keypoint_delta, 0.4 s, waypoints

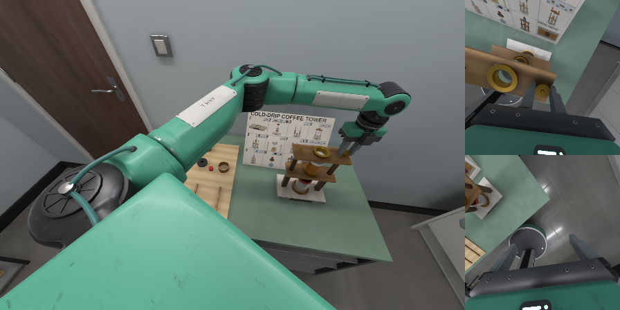R 511 326 68, 0 100 0, 78 0 -62, 110. L 412 436 392, 0 100 0, 100 0 -2, 29. Base. Head 38 49. Camera 1475, 0 76 66, 100 0 0

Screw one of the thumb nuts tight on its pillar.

R500500500500501500500500500 L499500500466500487537500515 B500500500
